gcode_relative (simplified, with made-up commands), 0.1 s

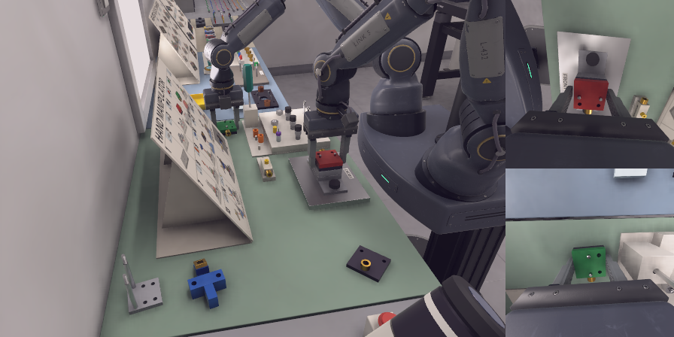R 545 -265 795, 0 0 -100, -100 -7 0, 56. L 327 46 842, 0 0 -100, 100 1 0, 64. Base. Camera 587 753 1323, -10 -82 -56, -99 14 -4

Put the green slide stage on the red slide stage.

T1 G91 G1 X-0.2 Y0.3 Z5.8 A0.0 B0.0 C0.0 S45.7
T2 G91 G1 X0.0 Y-0.8 Z12.4
